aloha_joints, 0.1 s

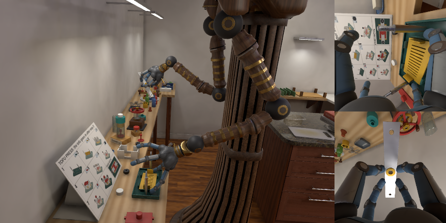R joints 8 -17 14 139 -1 -73 -34, 534 -453 1257, 69 -33 -64, 72 36 59, 44, tips 0 -32 178, 33 2 178, 2 32 177, -31 -2 177. L joints -9 -42 15 110 39 -12 15, 428 339 1001, 86 0 -51, -36 -72 -59, 195, tips 0 120 173, 115 0 175, 0 -116 175, -122 -1 171. Torso joints 712. Base. Camera 293 1374 1659, 3 -94 -33, -100 -5 4
[-0.155, -0.731, 0.260, 1.918, 0.673, -0.203, 0.269, 1.00, 0.000, 0.120, 0.173, 0.115, 0.000, 0.175, 0.000, -0.116, 0.175, -0.122, -0.001, 0.171, 0.147, -0.294, 0.236, 2.428, -0.012, -1.267, -0.590, 0.23, 0.000, -0.032, 0.178, 0.033, 0.002, 0.178, 0.002, 0.032, 0.177, -0.031, -0.002, 0.177, 0.712, 0.000, 0.000, 0.000]

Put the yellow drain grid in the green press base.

[-0.158, -0.736, 0.261, 1.926, 0.675, -0.203, 0.270, 1.00, 0.000, 0.112, 0.176, 0.105, 0.000, 0.179, 0.000, -0.105, 0.179, -0.110, 0.000, 0.176, 0.147, -0.294, 0.236, 2.429, -0.012, -1.268, -0.590, 0.15, 0.002, -0.019, 0.172, 0.015, -0.011, 0.169, -0.010, 0.017, 0.170, -0.017, 0.010, 0.170, 0.713, 0.000, 0.000, 0.000]
